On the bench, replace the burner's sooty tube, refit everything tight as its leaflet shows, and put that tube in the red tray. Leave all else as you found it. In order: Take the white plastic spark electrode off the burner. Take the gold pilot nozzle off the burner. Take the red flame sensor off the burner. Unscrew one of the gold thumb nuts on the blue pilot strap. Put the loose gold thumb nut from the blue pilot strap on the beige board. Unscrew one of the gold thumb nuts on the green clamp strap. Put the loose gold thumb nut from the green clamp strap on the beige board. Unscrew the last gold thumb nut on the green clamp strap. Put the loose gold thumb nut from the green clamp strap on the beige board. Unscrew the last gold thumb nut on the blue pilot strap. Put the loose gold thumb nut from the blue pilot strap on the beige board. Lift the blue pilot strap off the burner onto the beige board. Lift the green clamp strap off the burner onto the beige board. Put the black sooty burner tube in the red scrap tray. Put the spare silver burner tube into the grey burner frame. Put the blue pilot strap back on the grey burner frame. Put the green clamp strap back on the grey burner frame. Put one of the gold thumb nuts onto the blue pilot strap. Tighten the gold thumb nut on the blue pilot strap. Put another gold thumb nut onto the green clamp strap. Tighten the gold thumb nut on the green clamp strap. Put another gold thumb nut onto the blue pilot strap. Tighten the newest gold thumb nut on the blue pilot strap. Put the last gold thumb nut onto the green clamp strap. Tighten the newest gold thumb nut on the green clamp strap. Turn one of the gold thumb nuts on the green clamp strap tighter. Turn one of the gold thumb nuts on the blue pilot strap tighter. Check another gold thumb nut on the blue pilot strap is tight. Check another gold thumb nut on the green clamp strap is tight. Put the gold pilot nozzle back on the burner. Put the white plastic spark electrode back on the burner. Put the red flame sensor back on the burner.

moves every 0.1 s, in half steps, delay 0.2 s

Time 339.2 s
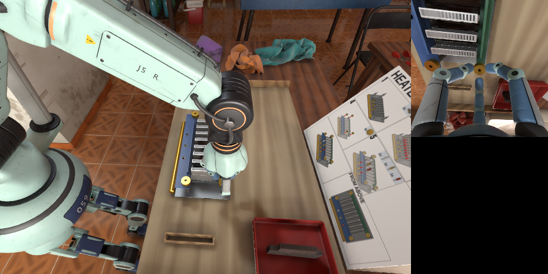C551 R505617312500600500592500461026t500479647i518510646m481510647e430512317

R500508500
R500506500
R500502500500500500500
hold
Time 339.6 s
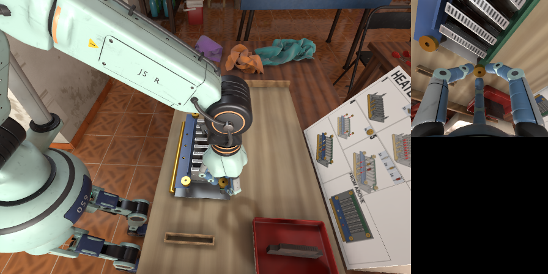C551 R505619312500600500600500498026t500479647i518510646m481510647e430512317

hold
R500500500500504500500t500505500i496498501m505497500
R500500500500506500500
R500502500500506500500t500506500i496498500m505497500
R500502500500510500500t500502499i498499499m502499499
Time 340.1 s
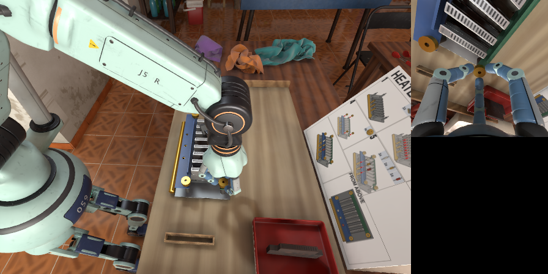C551 R505619312500600500600500497025t500480647i518510647m482510647e431512317

R500502500500522500500t500505498i494497497m506497497
R502502500500538500500t500508496i490494495m510494494
R502502500500564500500t500509496i489494494m511493494
R500500500500588500500t500508496i490495495m509494495
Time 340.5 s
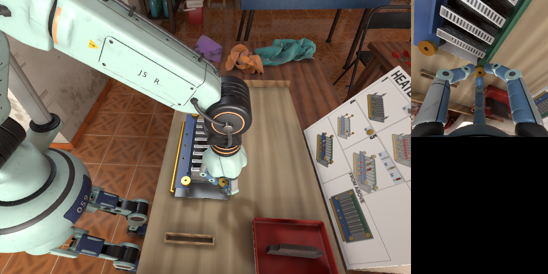C551 R505619312500600500599500487020t500482647i516509647m484509647e431512317

R500500500500600500500i489495495
R500502500500602500500t500509496i488495495m510493495
R500500500500602500500i488494494m511493495
R500500500500600500500
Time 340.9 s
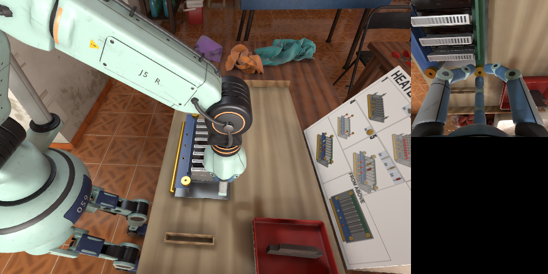C551 R505619312500600500574500433019t500483647i516508647m485509646e431513317

R502502500500600498500
R502502500500600498500t500510496
R500500500500602500500
R500500500500602500500
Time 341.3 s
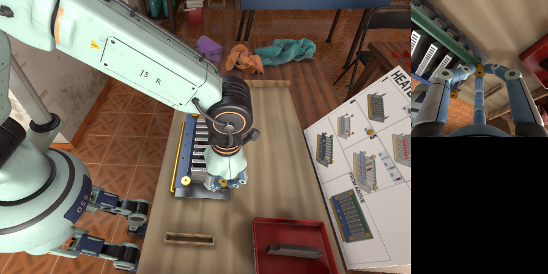C551 R505619312500600500497500400018t500483647i515508646m485508647e431513317

R500502500500600500500
R500502498500600500500
R500502498500600500500
R500502498500594498500
